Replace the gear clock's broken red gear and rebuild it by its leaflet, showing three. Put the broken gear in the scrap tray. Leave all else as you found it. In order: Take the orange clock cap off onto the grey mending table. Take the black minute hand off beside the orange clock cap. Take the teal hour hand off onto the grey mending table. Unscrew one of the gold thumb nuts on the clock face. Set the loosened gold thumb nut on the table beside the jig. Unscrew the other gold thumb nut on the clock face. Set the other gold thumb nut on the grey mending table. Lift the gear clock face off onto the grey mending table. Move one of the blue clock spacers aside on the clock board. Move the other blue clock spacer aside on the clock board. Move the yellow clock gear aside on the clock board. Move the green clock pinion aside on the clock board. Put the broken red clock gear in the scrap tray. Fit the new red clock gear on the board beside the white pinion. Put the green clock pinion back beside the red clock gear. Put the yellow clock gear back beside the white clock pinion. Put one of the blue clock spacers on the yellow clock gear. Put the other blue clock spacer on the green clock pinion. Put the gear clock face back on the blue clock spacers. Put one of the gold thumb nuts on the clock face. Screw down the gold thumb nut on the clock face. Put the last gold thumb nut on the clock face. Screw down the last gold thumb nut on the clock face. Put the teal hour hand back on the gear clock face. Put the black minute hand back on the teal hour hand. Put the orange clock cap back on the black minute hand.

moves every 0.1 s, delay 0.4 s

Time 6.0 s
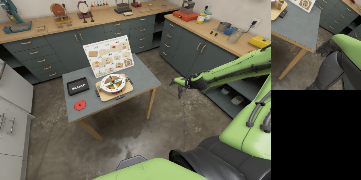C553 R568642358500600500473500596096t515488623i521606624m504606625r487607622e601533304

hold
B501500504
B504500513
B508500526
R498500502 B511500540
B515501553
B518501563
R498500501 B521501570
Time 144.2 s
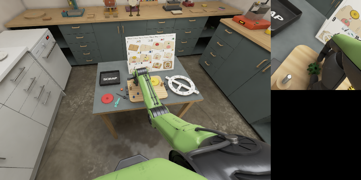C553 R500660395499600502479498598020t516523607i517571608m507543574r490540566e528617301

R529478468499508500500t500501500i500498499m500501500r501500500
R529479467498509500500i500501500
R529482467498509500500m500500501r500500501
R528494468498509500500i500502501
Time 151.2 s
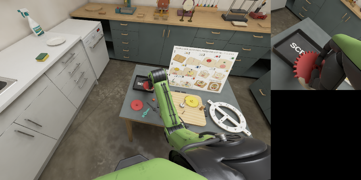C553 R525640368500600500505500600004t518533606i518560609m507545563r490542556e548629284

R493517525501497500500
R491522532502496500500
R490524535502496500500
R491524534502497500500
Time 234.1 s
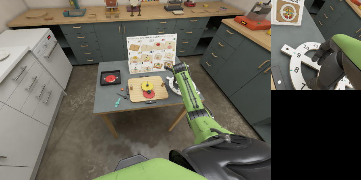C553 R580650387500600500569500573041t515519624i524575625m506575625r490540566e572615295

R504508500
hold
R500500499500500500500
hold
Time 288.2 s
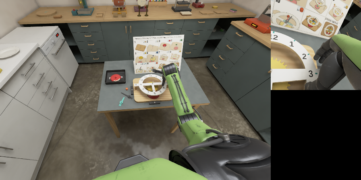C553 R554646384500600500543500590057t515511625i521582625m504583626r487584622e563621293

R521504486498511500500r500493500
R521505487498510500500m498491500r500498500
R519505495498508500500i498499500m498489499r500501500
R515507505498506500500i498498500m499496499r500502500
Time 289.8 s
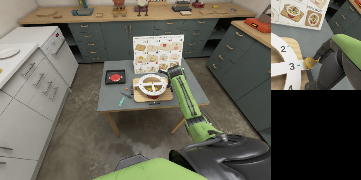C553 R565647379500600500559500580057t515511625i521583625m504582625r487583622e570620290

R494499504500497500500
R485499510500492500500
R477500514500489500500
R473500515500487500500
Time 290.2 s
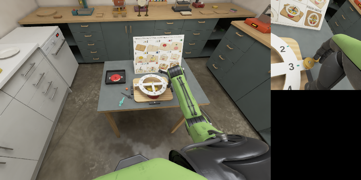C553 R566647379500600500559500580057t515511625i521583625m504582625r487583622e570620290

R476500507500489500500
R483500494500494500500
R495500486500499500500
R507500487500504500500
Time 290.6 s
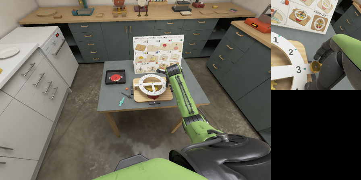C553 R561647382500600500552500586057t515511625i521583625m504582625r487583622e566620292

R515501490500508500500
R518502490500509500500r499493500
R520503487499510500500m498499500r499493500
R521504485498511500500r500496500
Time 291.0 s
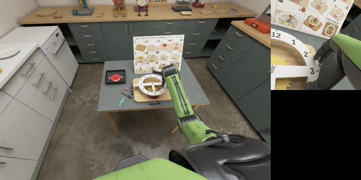C553 R554646382500600500543500590057t515511625i521583625m504582625r488588622e563621291

R519504490498510500500m498491500r500501500
R515503500499507500500i498493500m499495500
R504500511500501500500i499493500m500499500
R490499517500494500500i500498500m501501500
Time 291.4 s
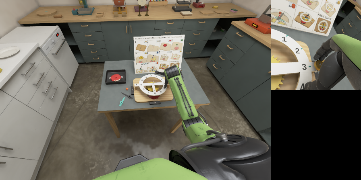C553 R560646378500600502551498586062t515511625i522584625m505590625r487582621e568621288

R478500518499488500500
R473499515500487500500i500501500
R476499506500489500500
R483499493500494500500
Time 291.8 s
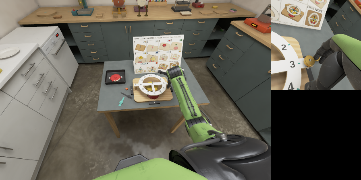C553 R565647379500600500558500581057t515511625i521583625m503582625r487583621e570620290

R495500486500499500500
R507501488500504500500
R516502490500508500500r500495500
R519502489500510500500r500493500
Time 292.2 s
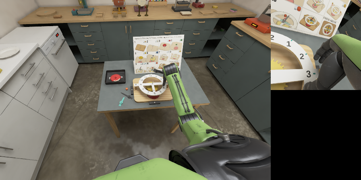C553 R555647384500600500544500590057t515511625i521582625m504583625r487583621e563620293

R520503487499510500500r500493500
R520503485498510500500m498493500
R519502490498509500500m498490499r499500500
R516501500499507500500i497493500m498493499r500502500
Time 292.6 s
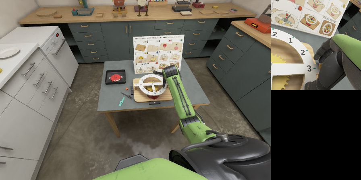C553 R556646380500600501546499589058t515511625i521583625m506584625r488588621e565622290

R505499511500501500500i499492501m499499500
R490499517500494500500i500497500m500501500
R478500518500489500500i501500500
R473500515500487500500i500501500
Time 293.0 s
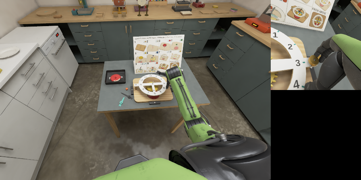C553 R563647376500600500557500582060t515511625i522589625m505583625r488581621e570621288

R476499506500489500500m500501500
R483499493500494500500
R495500486501499500500
R507501487500504500500
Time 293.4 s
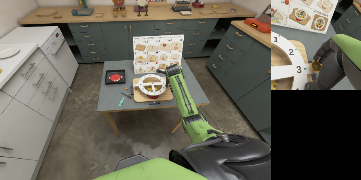C553 R561647382500600500552500586056t515511625i521582625m504582625r488583621e566620292

R516501490500508500500
R519502490499510500500r498494501
R520504488498510500500r498495501
R520506485498510500500m498495501r499498500
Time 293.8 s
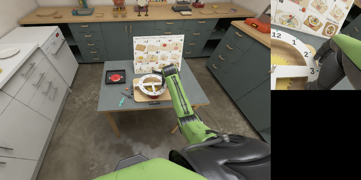C553 R554646382500600500543500590057t515511625i521583626m504583625r488587621e563622291

R518508491498509500500m498494501r500501500
R516508502498507500500m499497501
R512507508m500501500r501501500
R506504508m500501500
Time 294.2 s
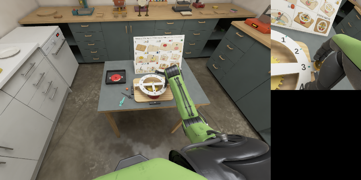C553 R560645379500600502552498586060t515511625i521583626m506587624r487583622e568621289

R501499503499501500500
hold
R499499499
hold
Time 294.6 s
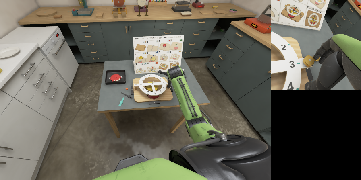C553 R566647378500600501559499581057t515511625i521583626m504582626r487583622e571620289

hold
hold
hold
R500496500500501500500
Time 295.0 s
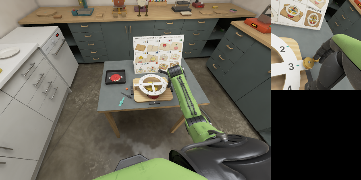C553 R566646379500600500560500580057t515511625i521583626m504583625r488583622e570620290

R500492500
R500488500500502500500
R500487500
R500491500
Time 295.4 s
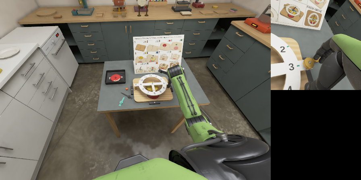C553 R566647379500600500560500580057t515511625i521583626m504583625r488583622e570620290

hold
hold
hold
B500500496
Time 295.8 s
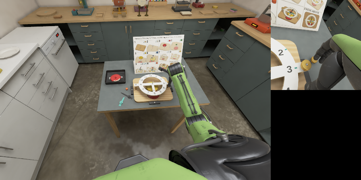C553 R566642379500600500561500579057t515511625i521583626m504583625r488583622e570619291

B500500485
B500500474
R501500499 B500500473
hold
hold
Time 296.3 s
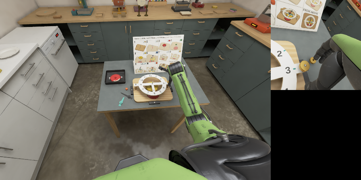C553 R566642379500600500561500579057t515511625i521583626m504583625r488583622e570618292

hold
hold
hold
hold
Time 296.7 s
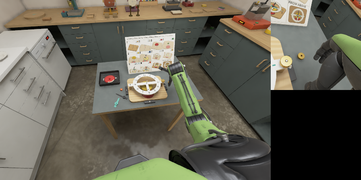C553 R566642379500600500561500579057t515511625i521583626m504583625r488583622e570618292

R501503503t500505500i500495500m500495500r500495500
R502506508500499500500
R504511513i500495500m500495500r500495500
R507514518500498500500t500501500i500499500m500499500
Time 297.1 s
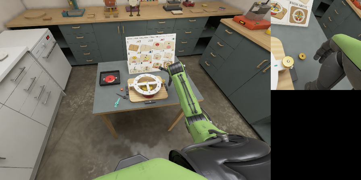C553 R566642379500600500561500579057t515511625i521583626m504583625r488583622e570618292

R509518523501497500500t500506499i500496499m500498499
R510520525501497500500t500501500i500498500m500499500
R510519524501497500500t500507499i500495499m500497499
R509516520t500499500i500501500m500500501
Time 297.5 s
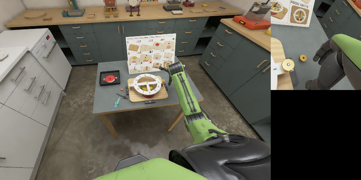C553 R567645382500600499561501580048t515515625i521578626m504578626r488578622e570618293

R507512515501498500500
R504508510m500501500
R502504505
hold
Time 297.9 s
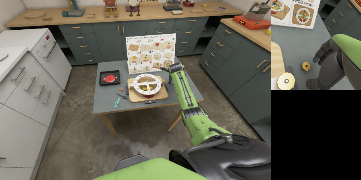C553 R571653392500600500557500582040t515520624i521574625m504576625r488577622e567615298

hold
hold
hold
hold
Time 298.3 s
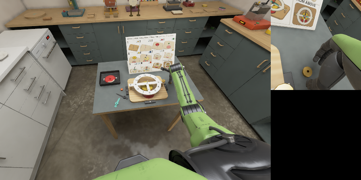C553 R573656396500600500556500583044t515517624i521576625m504577625r488577622e565613301

hold
R500499500
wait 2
R500500500
R500501500500499500500
R499505502500498500500
R498511504500497500500
R497514505500497500500
R497516504500497500500t500504500i500497500m500496500r500496500
R498513502500498500500t500505500i500496500r500495500
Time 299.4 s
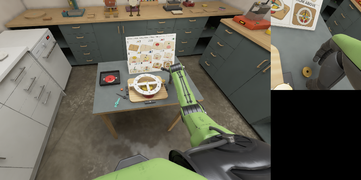C553 R573656396500600500555500583044t515517624i521576625m504577625r488577622e565613301

R500510500500498500500i500496500m500496500r500495500
R500505500t500504500i500496500m500496500r500495500
Rt500503500i500496500m500496500r500495500
Rt500503500i500496500m500496500r500495500
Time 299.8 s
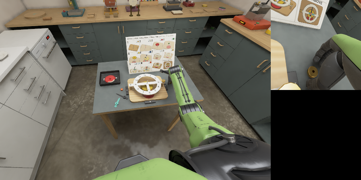C553 R572662398500600500552500586041t515519624i521575625m504575625r488576622e564613302

Rt500503500i500496500m500496500r500495500
Rt500503500i500496500m500496500r500495500
Rt500504500i500496500m500496500r500495500
Ri500496500m500495500r500495500
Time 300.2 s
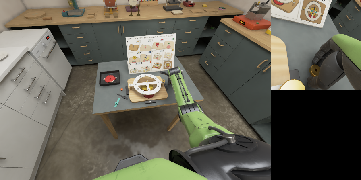C553 R572664398500600500551500586031t515524624i521570625m504570625r488569622e563613302

Rt500504500i500496500m500495500r500495500
Rt499500500i500501500m501500500r500498500
Rt500506498i500498499m500500499
Rt501512497i500496499m500498499
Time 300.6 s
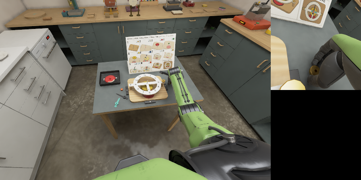C553 R572664398500600500551500586023t516527624i521565625m504565625r488563622e563613302

Rt501514496i500493498m500496498
Rm500495498
Rt500510498i500493498m500494498r500499500
Rt500507499i500495499m500495499
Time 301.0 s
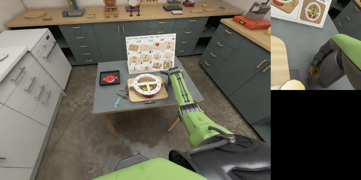C553 R572664398500600500551500586022t515528624i521564625m504565625r488560622e563613302

hold
R500499500t500508498
R500496500500501500500
R500492500
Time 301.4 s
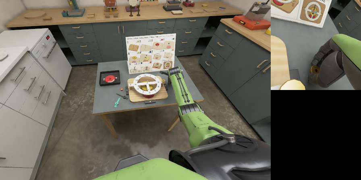C553 R572664398500600500551500586019t516530624i521563625m503565625r488560622e563613302

R499486500500502500500
R498481499
R492473498
R486466496
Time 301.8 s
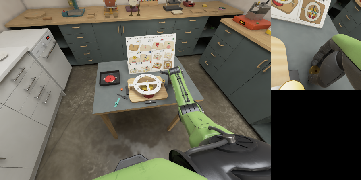C553 R572663398500600500551500586020t516529624i521563625m503565626r488559622e563613302

R476463494500497500500
R469464492500494500500t501510498i499495499m501495498
R460471491500490500500t501511497i499494498m501494498
R455478490500487500500t501513496i499493498m501494497
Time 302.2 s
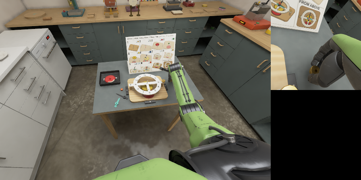C553 R570654397500600500553500585020t516529624i521563625m503565626r488559622e564613302

R451487488499484500500
R449491487499483500500
R449494487500482500500t500508498i500496499m500495499
R449494488500482500500
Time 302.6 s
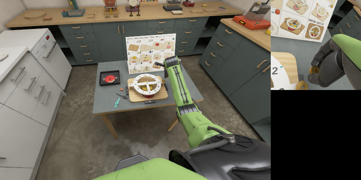C553 R556641394500600501543499590019t516530624i521563625m504564626r488559622e561614302

R449496488500482500500
R449497488500482501500m501495498
R449501488500482501500
R450504488500482500500
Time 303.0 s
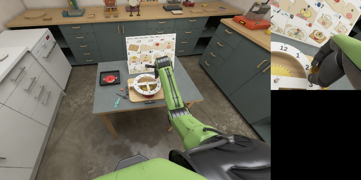C553 R536637389501600501520499598019t516530624i521563625m504565626r488559622e552618300

R451508488499482500500
R451509488499483500500
R455509489500484501500
R462508490500486500500
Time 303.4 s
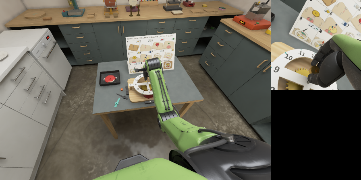C553 R516636384500600501495499600019t516529624i521563625m504564626r488559622e540621297

R472507492500490500500
R480504495500493501500
R489502497
hold
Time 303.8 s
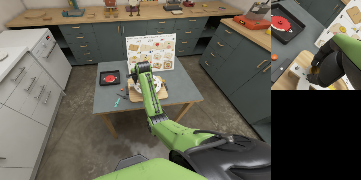C553 R498640379500600501471499596019t516529624i521563625m504564626r488559622e527623294

hold
hold
R500503501
R500506502500500500500
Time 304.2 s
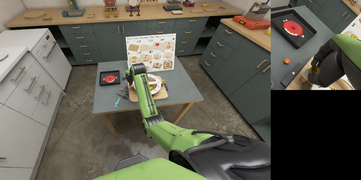C553 R491641377500600500463499593019t516529624i521563625m504564626r488559622e522623292

R501508501
R501507500
hold
hold
hold
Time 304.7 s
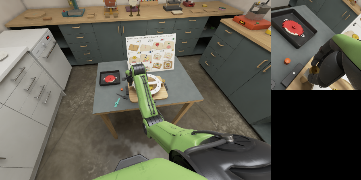C553 R491643378500600500463499593019t516529624i521563625m504564626r488559622e522623292

R499502500
R500504500
R500504500
hold
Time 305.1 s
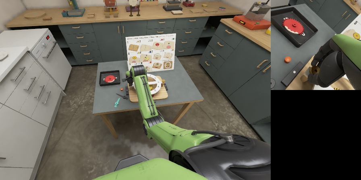C553 R491644378500600500463500593019t516529624i521563625m504564626r488559622e522623291

hold
Rt500507498i499497499m500496498
Rt500502500i500499500m500499500
Rt500499500i500501500m500501500r500501500
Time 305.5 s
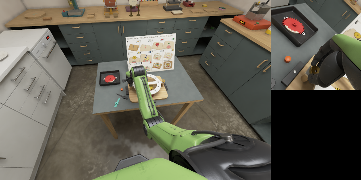C553 R491646378500600501463499593019t516529624i521563625m504564625r488559622e522623291

Rt500498500i500502500m500502500r500503500
Rt500497500i500504500m500503500r500504500
Rt500496500i500505500m500504500r500505500
Rt500489500i500512500m500511500r500513500
Rt500485500i500516500m500515500r500519500
Rr500517500
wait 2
